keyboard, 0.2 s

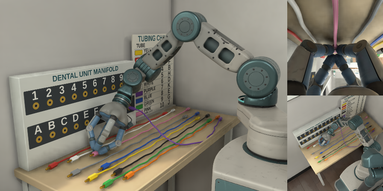R -149 363 842, -41 71 -57, 28 -50 -82, 5, tips 0 -16 156, 16 0 156, 0 8 153, -9 0 152. Camera 1212, 0 23 97, 100 1 0

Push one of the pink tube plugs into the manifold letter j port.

> d4 r17 e6 x5
